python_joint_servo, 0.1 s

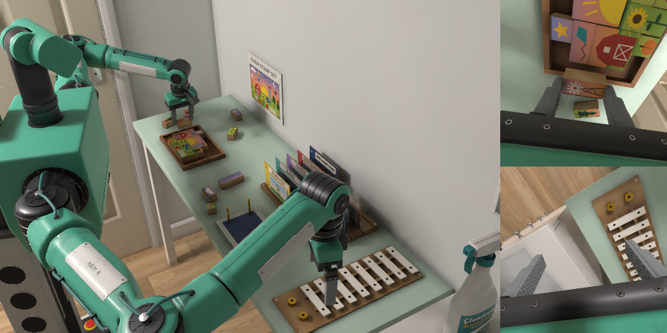R joints 90 60 -78 94 -89 102 -146, 601 -399 221, 0 0 -100, 0 100 0, 110. L joints 76 102 -89 118 76 -84 127, 347 604 73, -6 20 -98, -95 -32 -1, 54. Torso joints 565. Base. Camera 393 -1112 1004, 9 82 -57, 99 -15 -6
right.servo_j([1.573, 1.044, -1.354, 1.639, -1.555, 1.788, -2.545])
right.gripper.move(0.110)
left.servo_j([1.330, 1.787, -1.561, 2.067, 1.330, -1.465, 2.214])
left.gripper.move(0.054)
torso.move(0.565)
base.move(0.000, 0.000, 0.000)

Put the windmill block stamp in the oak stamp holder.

left.servo_j([1.312, 1.780, -1.579, 2.061, 1.316, -1.434, 2.215])
left.gripper.move(0.044)
